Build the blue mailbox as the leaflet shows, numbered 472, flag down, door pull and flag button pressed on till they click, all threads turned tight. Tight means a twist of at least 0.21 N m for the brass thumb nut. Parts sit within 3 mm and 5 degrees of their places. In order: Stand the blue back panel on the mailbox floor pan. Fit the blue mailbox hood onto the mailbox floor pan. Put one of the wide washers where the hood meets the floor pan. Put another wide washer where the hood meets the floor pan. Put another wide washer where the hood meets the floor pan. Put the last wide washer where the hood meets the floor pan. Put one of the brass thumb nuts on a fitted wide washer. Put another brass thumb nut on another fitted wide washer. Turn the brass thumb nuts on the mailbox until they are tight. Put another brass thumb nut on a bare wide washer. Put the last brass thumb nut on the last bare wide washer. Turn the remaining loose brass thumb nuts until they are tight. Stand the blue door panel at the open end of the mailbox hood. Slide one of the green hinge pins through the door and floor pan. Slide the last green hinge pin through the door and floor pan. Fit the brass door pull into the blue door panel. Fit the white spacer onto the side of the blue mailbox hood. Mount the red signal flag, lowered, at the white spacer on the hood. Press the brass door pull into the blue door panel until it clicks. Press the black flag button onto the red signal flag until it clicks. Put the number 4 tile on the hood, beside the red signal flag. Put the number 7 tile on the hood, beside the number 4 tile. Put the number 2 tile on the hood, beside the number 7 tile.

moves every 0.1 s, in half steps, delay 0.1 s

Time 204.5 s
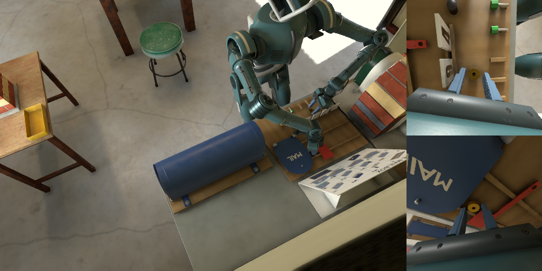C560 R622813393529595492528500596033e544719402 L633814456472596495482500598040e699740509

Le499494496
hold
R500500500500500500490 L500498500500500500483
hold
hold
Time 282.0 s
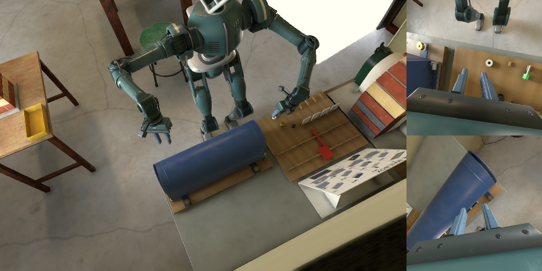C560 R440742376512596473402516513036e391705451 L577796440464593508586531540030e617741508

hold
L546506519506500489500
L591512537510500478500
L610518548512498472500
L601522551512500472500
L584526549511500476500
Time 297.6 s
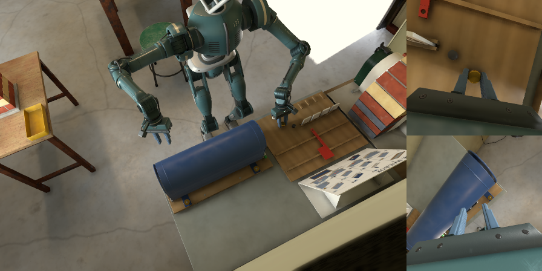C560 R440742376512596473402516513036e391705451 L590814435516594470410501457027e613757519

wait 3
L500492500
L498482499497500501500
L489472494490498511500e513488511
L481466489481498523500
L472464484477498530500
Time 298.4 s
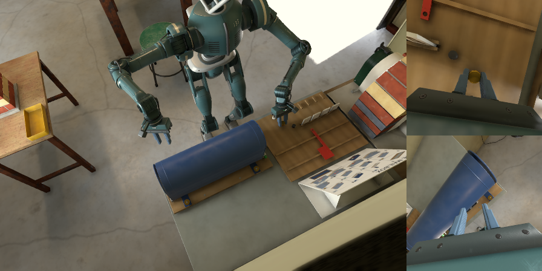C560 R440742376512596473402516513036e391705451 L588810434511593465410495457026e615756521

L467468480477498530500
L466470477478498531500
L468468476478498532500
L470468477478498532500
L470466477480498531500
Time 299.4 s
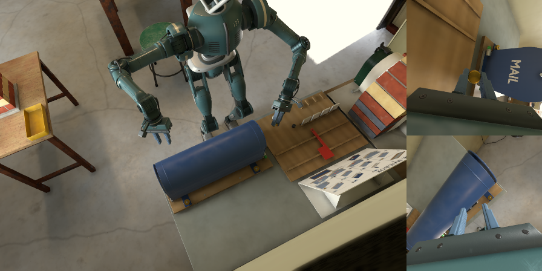C560 R440742377512596473402516513036e391705451 L573793421465566433433432469026e615760530

L479458476483502534500
L479460476483504534500
L479460476485504535500
L479460476485504535500
L479460476485506535500
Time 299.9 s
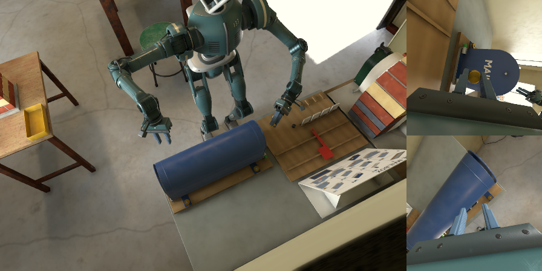C560 R440742376512596473402516513036e391705451 L567782415446541426458411482026e612764529

L476460477488506534500
L476460477488508534500
L476464479489508532500
L478468479488506528500
L478474484491506524500
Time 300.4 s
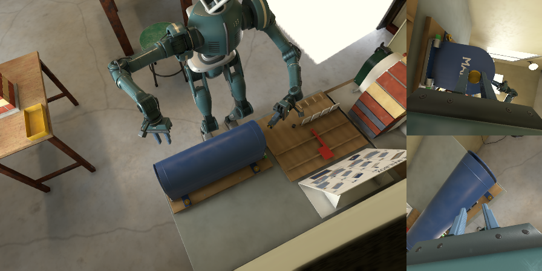C560 R440742376512596473402516513036e391705451 L561772409433513427486401495026e601772523

L481482487493506519500
L488490492496504511500
L493496495498500506500
L496498499499500502500
hold
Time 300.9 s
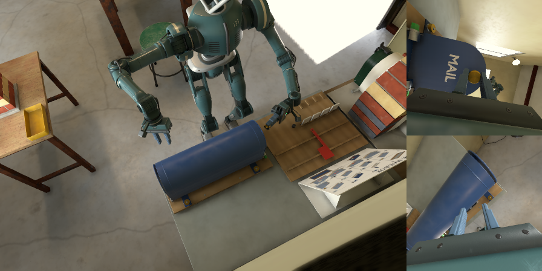C560 R440742376512596473402516513036e391705451 L557768406430502429498400500026e597774520

L498500499
hold
hold
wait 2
L493500495501498503500
L486500491501496503500
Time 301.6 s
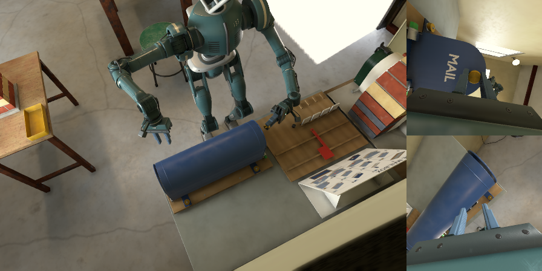C560 R440742376512596473402516513036e391705451 L557768406430501429498400500026e596774520

L481500489
L480500491
L486500493
L491500495
L491500495
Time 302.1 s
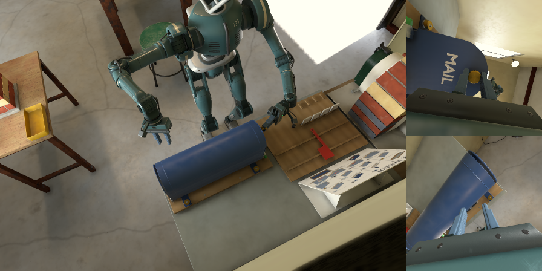C560 R440742376512596473402516513036e391705451 L552768403431501428499400499026e594775518

L489500496
L491500497
hold
hold
hold
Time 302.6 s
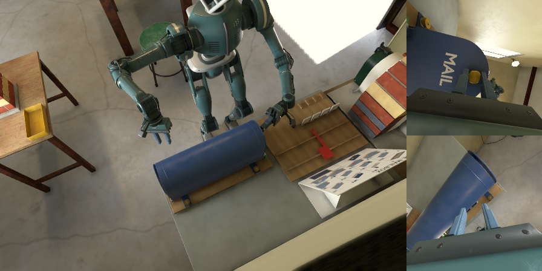C560 R440742376512596473402516513036e391705451 L550768403431501428499400499026e593775517

L491500495e502496494
L480500491
L478500490
L472500490
L468500489
L464500487
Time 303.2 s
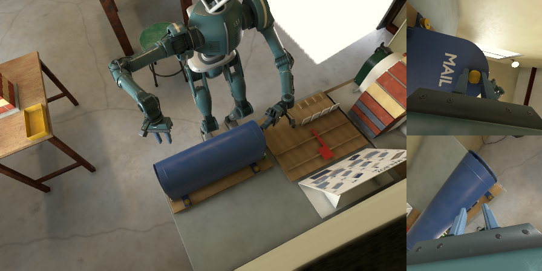C560 R440741377512596473402516513036e391705451 L550768402432501427499400499026e594774517

L460500486
L459500485
hold
hold
hold
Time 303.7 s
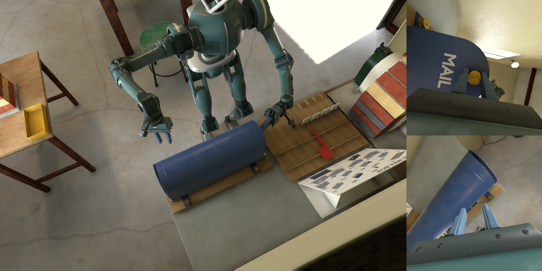C560 R440741377512596473402516513036e391705451 L549768401432501426499400499026e593775516

L479500494
L491500501
L497500503
L501500504
L501500504
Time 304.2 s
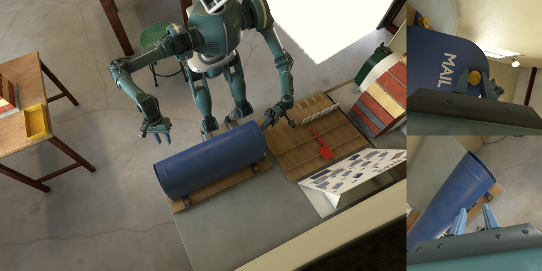C560 R439742377512596473402516513036e390705451 L549768402431501428499400499026e593775516

hold
L502500501
hold
hold
hold
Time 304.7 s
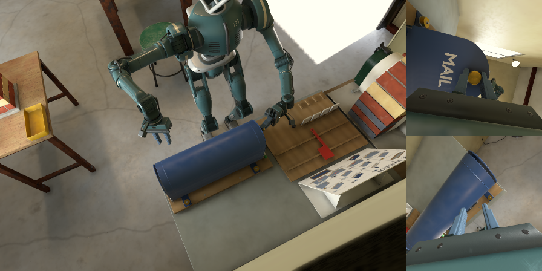C560 R440742376512596473402516513036e391705451 L549768402431501428499400499026e593775516

L489500496
L478500490
L476500489
L470500489
L464500487
L461500484
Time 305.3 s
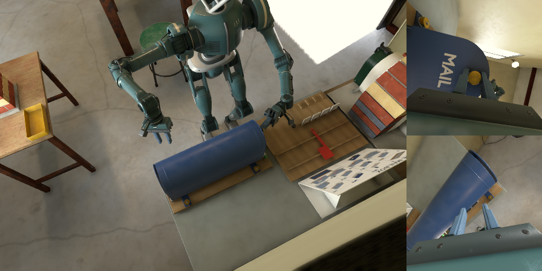C560 R440741377512596473402516513036e391705451 L549768401432501427499400499026e593775516

L457500483
L455500482
hold
hold
L474500491
L490500499
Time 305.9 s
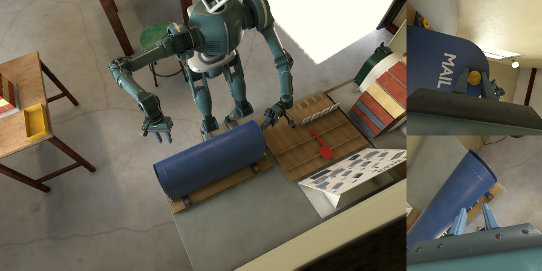C560 R440741377512596473402516513036e391705451 L549768401432501427499400499026e593775516

L497500501
L501500503
L501500503
hold
hold
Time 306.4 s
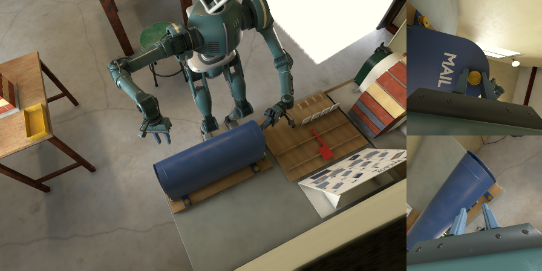C560 R439742376512596473402516513036e390705451 L549768402431501428499400499026e593775516

hold
hold
hold
L496500499
L492500497500500500515
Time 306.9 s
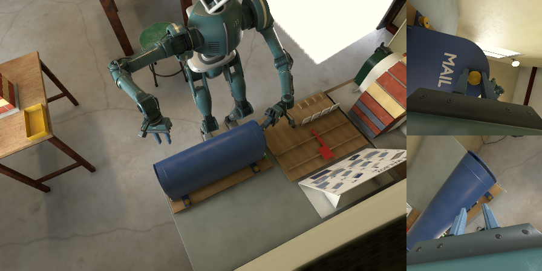C560 R440742376512596473402516513036e391705451 L549768402431501428499400499026e593775516

hold
hold
hold
L501502503
L518502515e516498514
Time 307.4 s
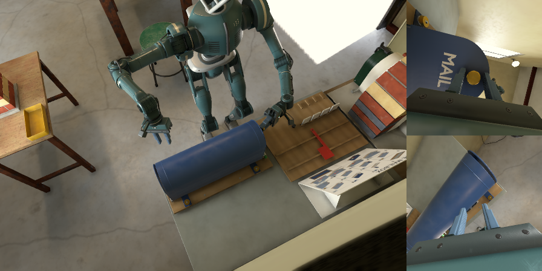C560 R440742376512596473402516513036e391705451 L548768402431501428499400499041e593775516

L538502531501500498500
L548506555504498484500
L541508576506498470500
L528512589507500462500
L517512589508502460495
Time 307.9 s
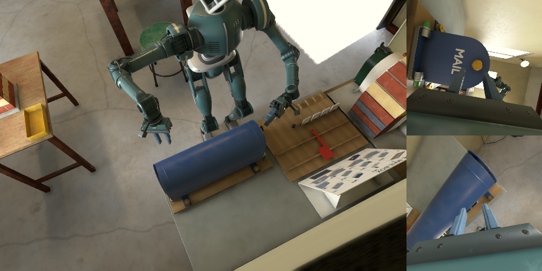C560 R440742377512596473402516513036e391705451 L558770417433516427481402495041e607769531

L511512587508502460500
L511512587510504461500
L514518586509506463500
L520524581509506463500
L528536571511506464500
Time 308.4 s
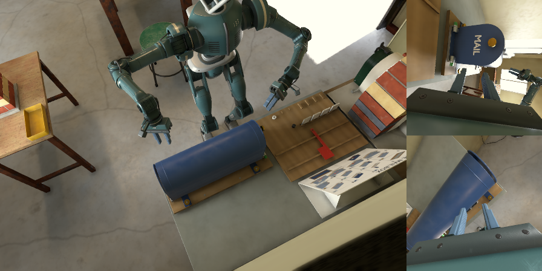C560 R440742376512596473402516513036e391705451 L562775440442545432448415489036e621755548

L534548559512508462500
L540562538512510462500
L544572520513512464500
L544578503513512464500
L538578495513512464500e496508469
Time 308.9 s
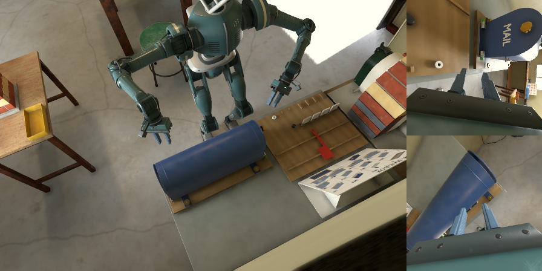C560 R440742377512596473402516513036e391705451 L573791449456569443422439486036e624750551

L534578489515512465500
L529574489511518464500
L517548493492544457500
L505516498473574450500
L500500500464590447500
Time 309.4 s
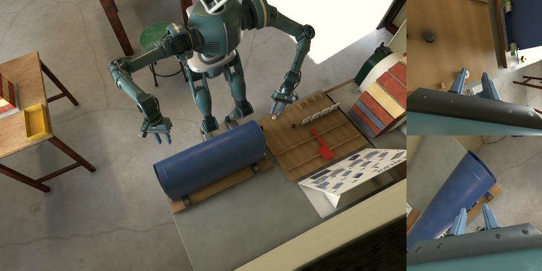C560 R440742376512596473402516513036e391705451 L579805448468582453406468508036e622752544

L500500500466586452500
L500500500477556469500
hold
L499500502499504497500
hold
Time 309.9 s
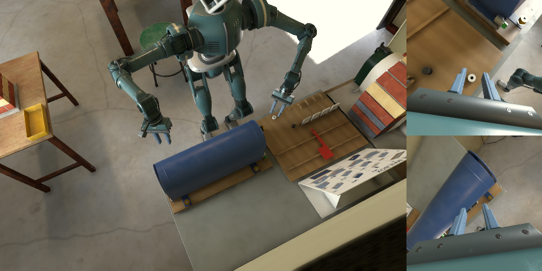C560 R440742377512596473402516513036e391705451 L579805448468583453418501557036e624749542

hold
L500514500500500500500
L500528500
L498538499
L500536500498500499500
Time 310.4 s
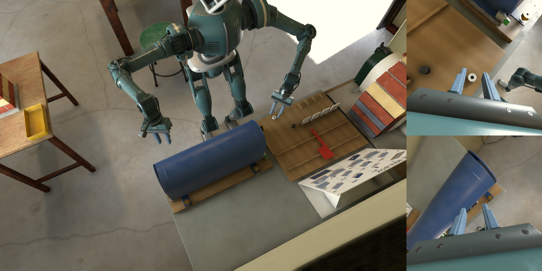C560 R440742376512596473402516513036e391705451 L579810448468583453418501557036e623751542

L500530500
L500522500
L500512500
L500504500
hold
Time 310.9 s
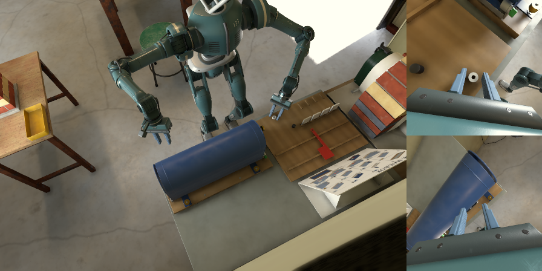C560 R440742376512596473402516513036e391705451 L579815448469582453418502558036e622753542

L500500500500500500482
hold
hold
hold
hold
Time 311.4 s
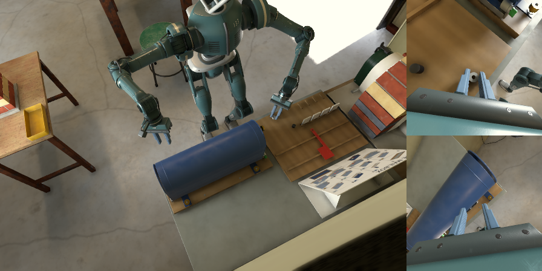C560 R440742376512596473402516513036e391705451 L579815448469582453418502558021e622753542

hold
L500490500500500500496
L498482499499502497500
L489472496494506487500
L475470493487512476500
L461474490481514470500
L455480490479514469500
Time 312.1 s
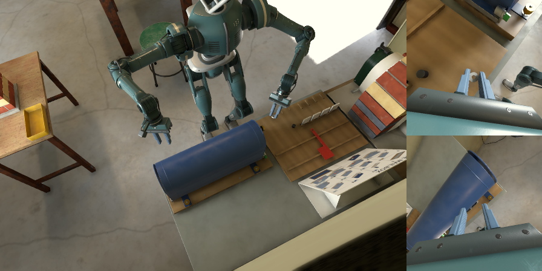C560 R440742376512596473402516513036e391705451 L575809447475583450423515562021e622753541

L451484489478514471500
L452484487477516470500
L452484485476514472500
L452482485475514474500
L452480485473514473500e478526479
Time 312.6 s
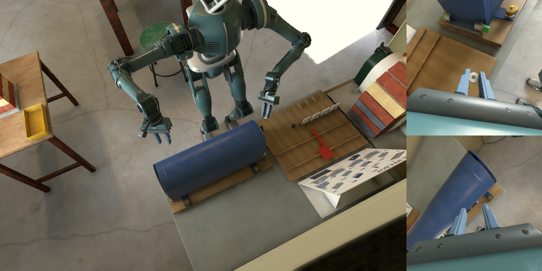C560 R440742376512596473402516513036e391705451 L563805443489576436440546565021e616761536

L453478483471514475500
L453476483472514477500
L452474485472514477500
L453472483469514478500
L451474482469514478500
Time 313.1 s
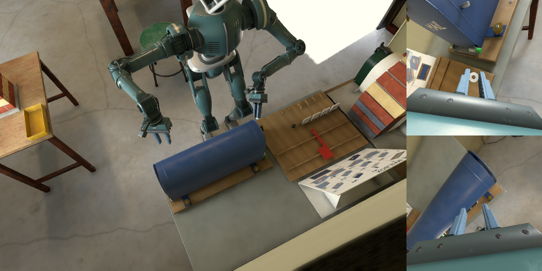C560 R440742376512596473402516513036e391705451 L550799439495559420462573556021e609768531

L453474483469514480500
L451472482469512480500
L452472481466512482500
L452474481466512482500e471518485
L452476481466512483500
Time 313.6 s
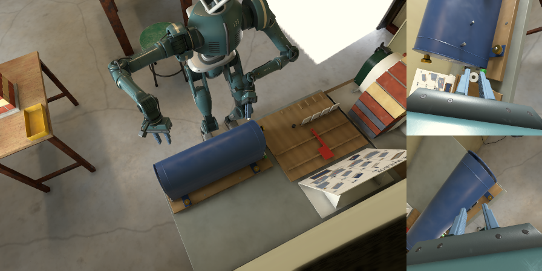C560 R440742376512596473402516513036e391705451 L538792434494538408481590538021e602773529

L451478478465512485500
L453484477469512487500
L459486477471510487500
L469490478476508489500
L479494482481506493500
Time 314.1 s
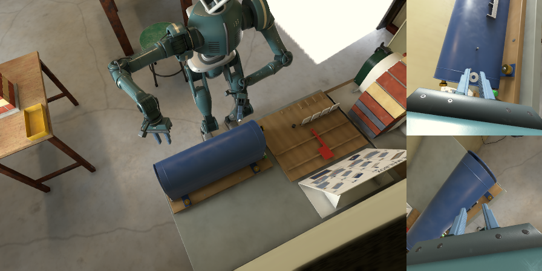C560 R440742376512596473402516513036e391705451 L525787427486509401499600509021e593778525

L490496486487504495500
L499500491492502497500
hold
L501500498
L501498498
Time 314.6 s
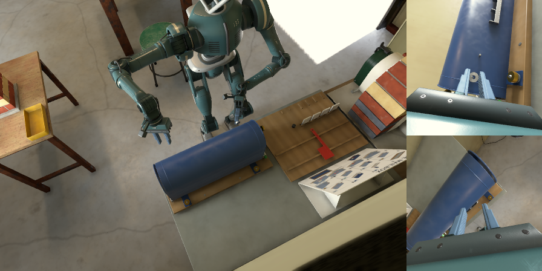C560 R440742376512596473402516513036e391705451 L523787425483501401502600501021e592779524

hold
hold
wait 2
L503500492499500497500
L507500486e502494488
L508500484e503492486
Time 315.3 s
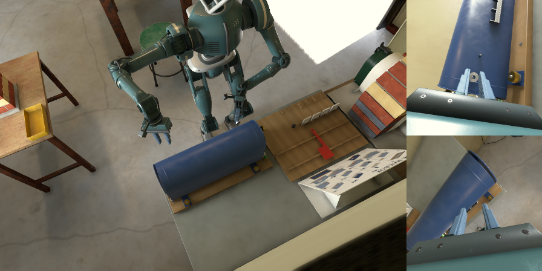C560 R440742377512596473402516513036e391705451 L524787424484501401503600500021e592778523

L505500487
L503500491
L503500492
L505500493
L505500493
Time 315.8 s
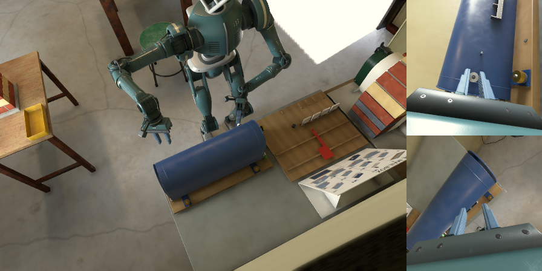C560 R440742376512596473402516513036e391705451 L525786421483501401503600500021e592777521

L504500495
L501500496
hold
hold
L503500491
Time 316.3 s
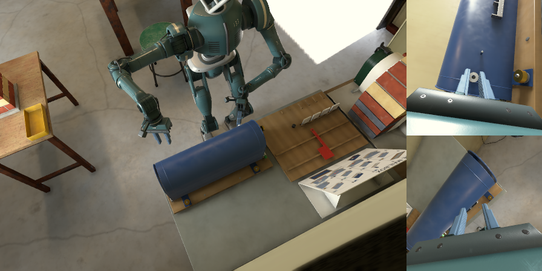C560 R440742376512596473402516513036e391705451 L525787420484501401503600500020e592777521

L508500484
L509498480
L506500483
L504500489
L503500492
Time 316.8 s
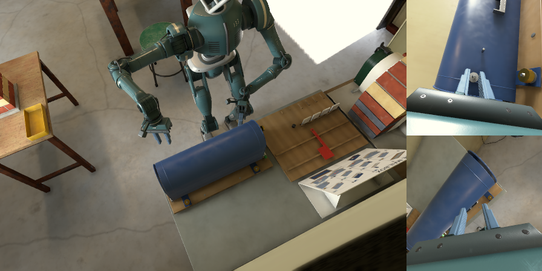C560 R440742376512596473402516513036e391705451 L527786416484501401503600500020e592776519

hold
hold
L501500498500498500513
hold
L500500500500500500500
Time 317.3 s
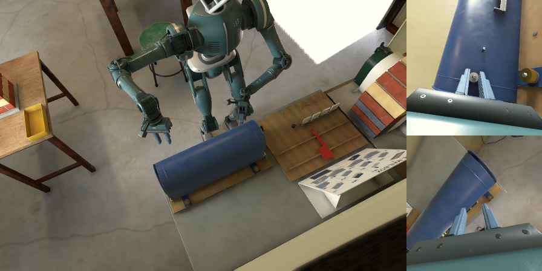C560 R440742376512596473402516513036e391705451 L528786415484501401503600500029e592776519

hold
L500500513
L497500533
L508500556508498503500
L529498574523494508500e545488546
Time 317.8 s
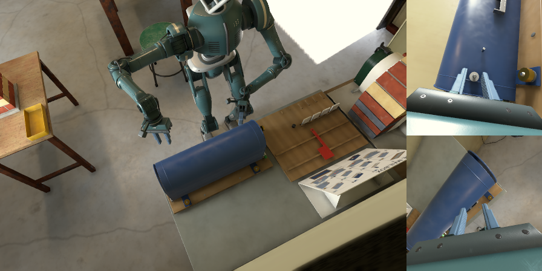C560 R440742376512596473402516513036e391705451 L527786420484501401503600501033e594777523

L558498570532492511500e565472544
L586498546536490513500e574454537
L605498521535488515497e575442529
L612498506535486515500e571432521
L613500498536486513500
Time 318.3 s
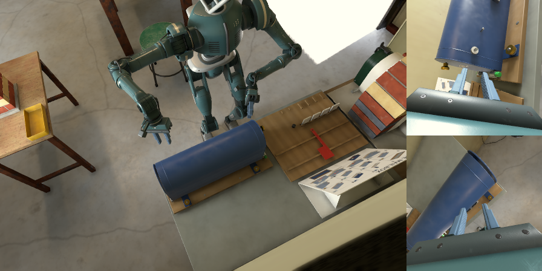C560 R440742376512596473402516513036e391705451 L547786433491528404490595529030e612764532

L611502493534484512500
L610506488534482512500
L611508487534482512500
L612506485534482512500
L610508484534480512500
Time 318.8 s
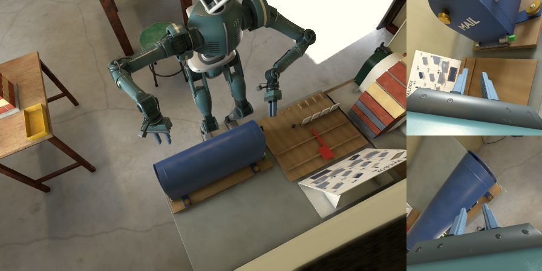C560 R440742376512596473402516513036e391705451 L574786431500553415474582551030e623750535

L610510482535478510500
L611514480533478508500
L610516478533478508500
L607518475533476508500
L606522472531476507500
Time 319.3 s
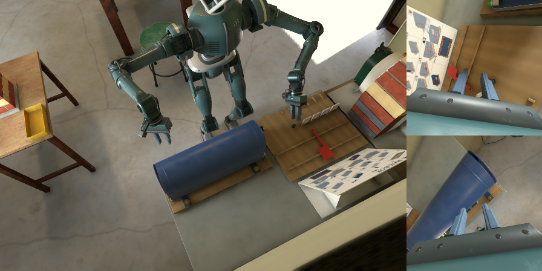C560 R440742377512596473402516513036e391705451 L607789426509578438454559566030e627737529

L604530471530476506500
L594548474530474504500
L575572476529474502500
L548570483520456509500e463514436
L522538493502426524500e478512467
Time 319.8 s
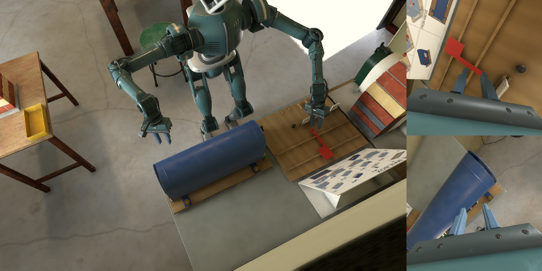C560 R440742377512596473402516513036e391705451 L629799420515591461437539567030e622738516

L506508500488402534500e491512495
L501502503482394538500e496516505
L500500500480394538500
L500502500482394538500
L500500500485418531500
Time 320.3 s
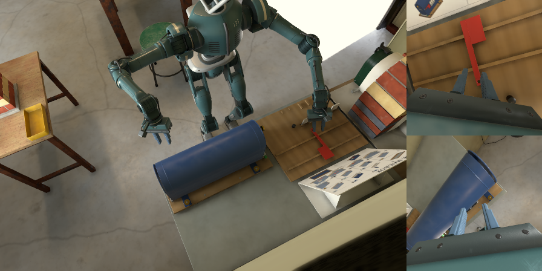C560 R440742376512596473402516513036e391705451 L632804419517593467402513484030e618743512

L500500500492458516500
hold
L500500500500498500500
hold
hold
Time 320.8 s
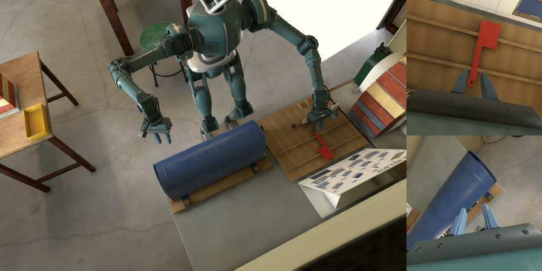C560 R440742376512596473402516513036e391705451 L632804419517593467410501457030e618744512

L498512499
L499524497
L499536497
L499538497
L500536500
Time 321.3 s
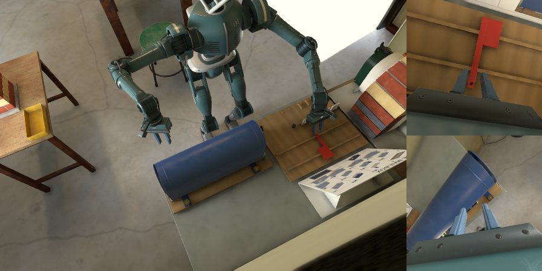C560 R440742376512596473402516513036e391705451 L632809419517593467410501457030e616746511

L499530502
L500516500
L500504500
hold
L500500500500500500479
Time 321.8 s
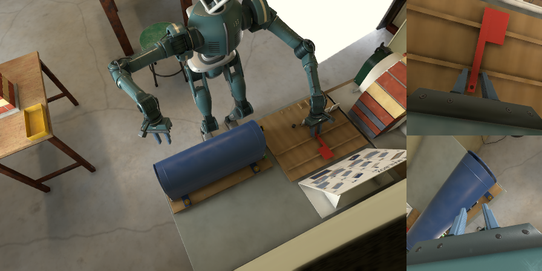C560 R440742376512596473402516513036e391705451 L632814419517593467410501457030e615748511

hold
hold
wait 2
L500498500500500500494
hold
hold
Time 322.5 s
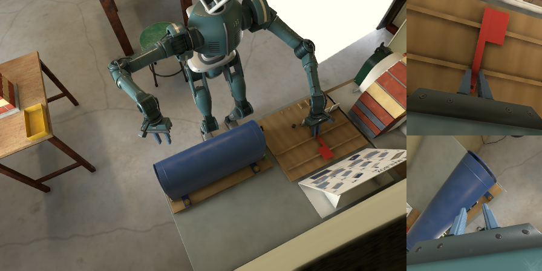C560 R440742376512596473402516513036e391705451 L632814419517593467410501457015e615748510

L500500500
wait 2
L500492500
L498478499498502499500e511486506
L487448502493512495500e525476524
L471422504486524491500
L459414509483532488500
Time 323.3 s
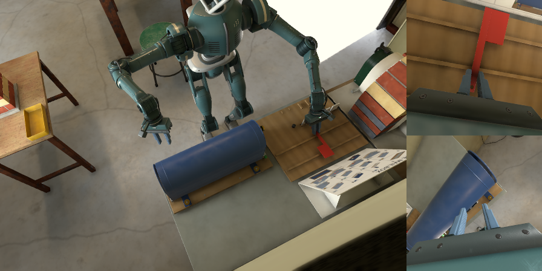C560 R440742376512596473402516513036e391705451 L629804419517590461406503465015e619744515

L452416510484532486500
L445422510485530484500
L442424509485530484500
L439428510483530483500
L438430512483528481500
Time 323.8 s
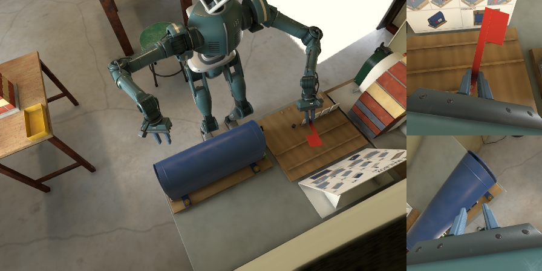C560 R440742376512596473402516513036e391705451 L614784422517581443401514491015e625739525

L434434512484528479500
L430436511484526479500e509482510
L428440512482526479500
L426444512483526477500
L423450513483524477500
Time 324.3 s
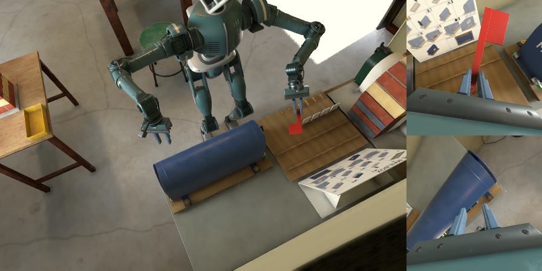C560 R440742377512596473402516513036e391705451 L596767425516568428407534512015e627735527

L419454513483524477500
L415462512483522475500
L413470511482522472500
L411480511482520472500
L409488512482520474500e474518455
